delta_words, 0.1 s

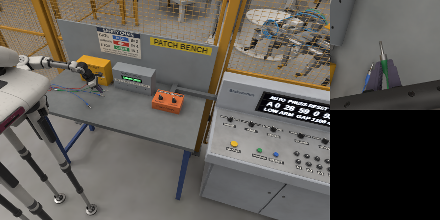R -434 989 1197, 40 91 8, 20 0 -98, 12. Base. Camera 1994, 3 70 71, 100 -4 0

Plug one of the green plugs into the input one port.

R right 16 away 15 ccw 15 close 12 B500500500
